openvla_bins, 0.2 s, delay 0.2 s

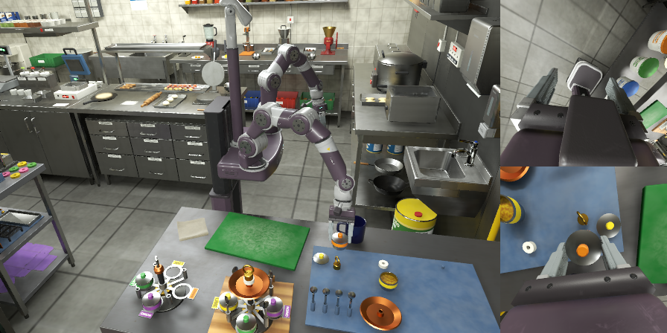R 348 277 1365, -3 98 18, -96 -8 25, 61. L 404 -239 2011, 20 91 35, 9 34 -94, 94. Base. Camera 1041, -5 -87 -50

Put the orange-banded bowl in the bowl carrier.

92 124 114 129 138 134 139 128 128 128 128 128 128 255 128 128 128
